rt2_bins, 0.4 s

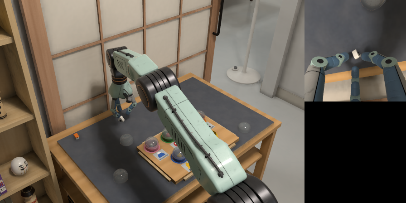R -190 -683 64, 0 0 -100, 73 -68 0, 30, tips 0 -23 146, 20 12 147, -20 12 147. Base. Camera 386 196 861, -52 -62 -58, -76 64 0

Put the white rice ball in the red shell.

0 127 129 120 128 128 74 201 128 128 128 128 128 128 128 128 128 128 128 128
